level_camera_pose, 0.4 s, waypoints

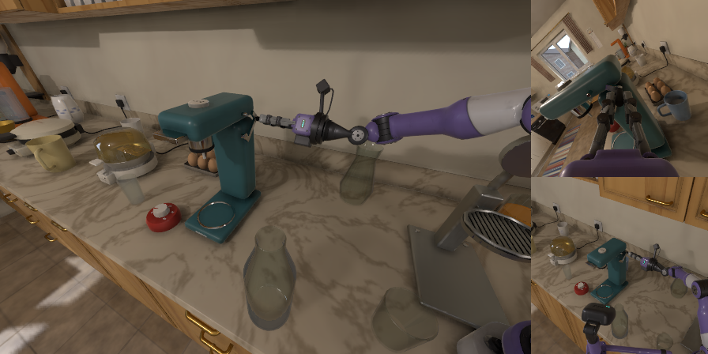R 4 157 462, -89 0 45, 38 50 78, 12. Camera 423, 0 58 82, 100 0 0
R501539366411500545538550578012

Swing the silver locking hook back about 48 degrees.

R501540366411500545539550578030
